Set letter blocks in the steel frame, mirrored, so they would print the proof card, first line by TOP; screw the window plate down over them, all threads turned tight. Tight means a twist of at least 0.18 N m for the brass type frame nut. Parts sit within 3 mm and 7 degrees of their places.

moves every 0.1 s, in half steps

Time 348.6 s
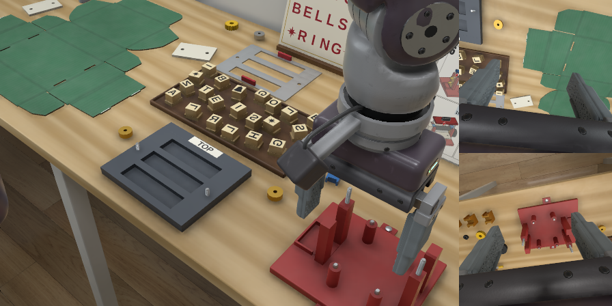C542 R530599330500600500423500564094e492484323 L430594454500600499423501564094e402483418

R498498500 L498498500
B501502505
B505506517
L496500501 B510511533
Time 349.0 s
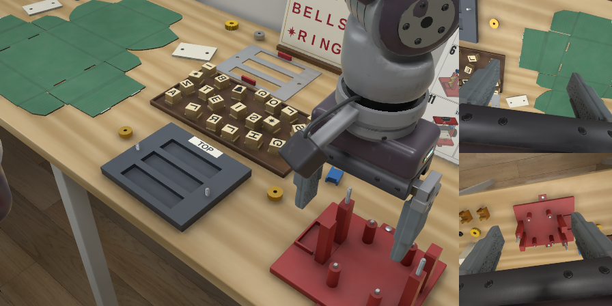C542 R530599336500600500421500561094e492484327 L426593456500600499421500561094e400483420

B514516547
B517520558
B518523565
B519523568
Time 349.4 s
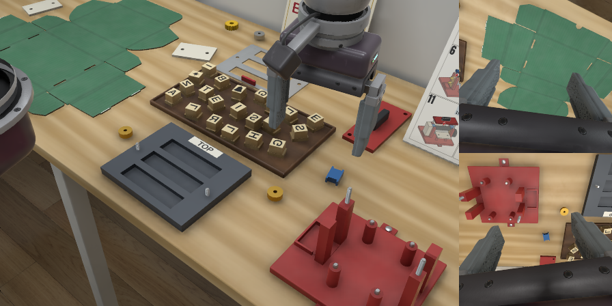C542 R525599374500600500411500546094e489484354 L400594473500600499411501546094e383483430

B518522565
B516520558
B513517548
B510511534
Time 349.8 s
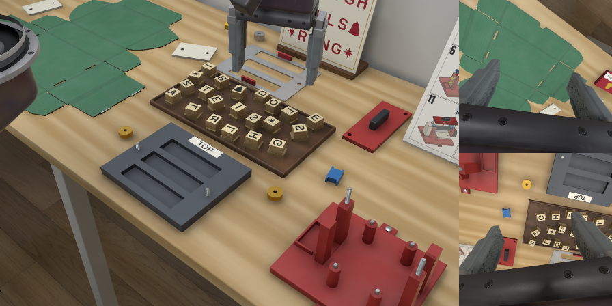C542 R514599404501600500405501531094e482484382 L375594482500600499405501531094e364483437

B505505517
hold
hold
hold
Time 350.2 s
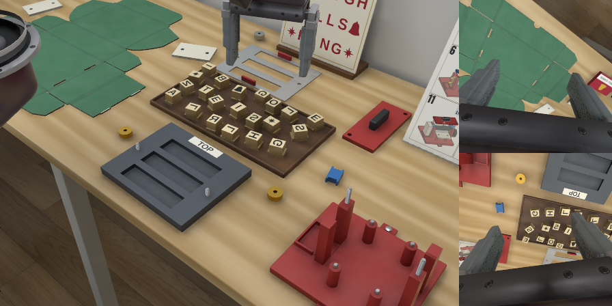C542 R513599407500600500404500529094e480484386 L373594482500600499404500529094e361483438

hold
hold
hold
hold
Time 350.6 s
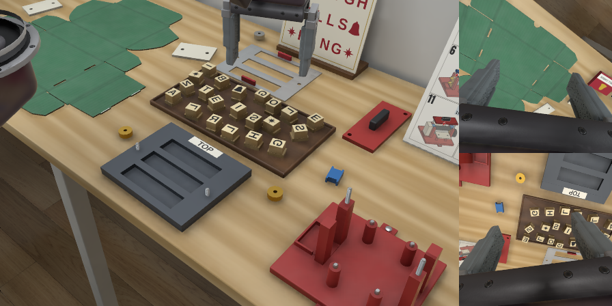C542 R513599407500600500404500529094e480484386 L373594482500600499404501529094e361483438

hold
R497512503
R493528515500500500460
R490552526500504500460
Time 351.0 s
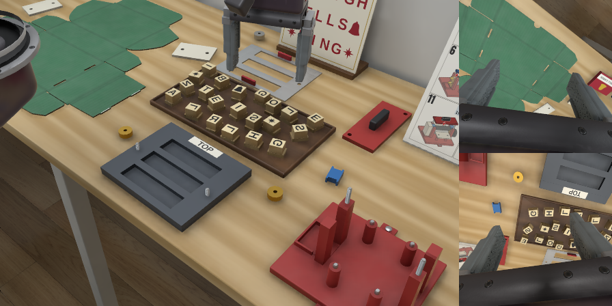C542 R512604409500600500404500529074e482486388 L373594482500600499404501529094e361483438

R486574536500510500460
R485596542500516500471
R484608544500522500500
R486604534502522500500
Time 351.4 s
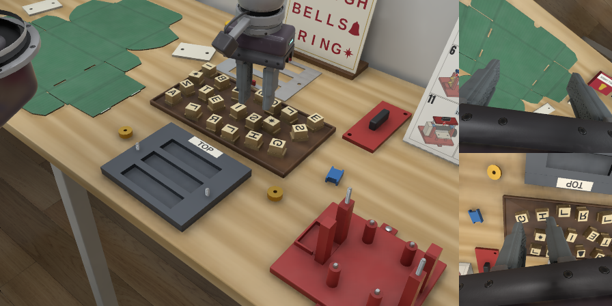C542 R509626419499600499409500542030e487503399 L373594482500600499404501529094e361483438

R491592523502518498500
R494566511
R495540503
R496518499
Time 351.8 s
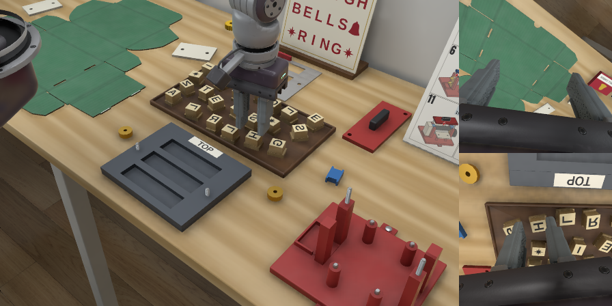C542 R509639421500600500412500547030e490516405 L373594482500600499404501529094e361483438

R498504498
hold
R498498500500502500500
R498498500
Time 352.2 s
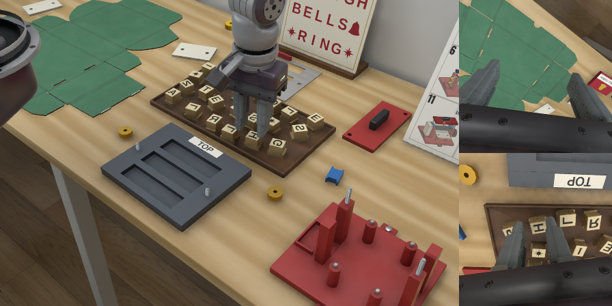C542 R508639421500600500412500548030e490517405 L373594482500600499404501529094e361483438

hold
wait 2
R498496498
R497494497
R497496497
